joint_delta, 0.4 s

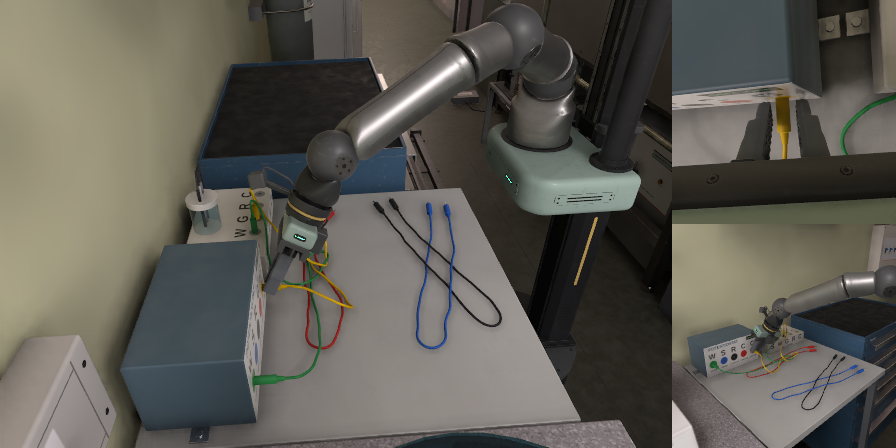R joints -55 61 -33 61 32 34 27, 666 484 58, 48 23 -85, 1 -97 -26, 20. Torso joints 534. Camera 589 1093 587, -4 -82 -57, -100 7 -3

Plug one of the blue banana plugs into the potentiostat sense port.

R494485498514497501499500
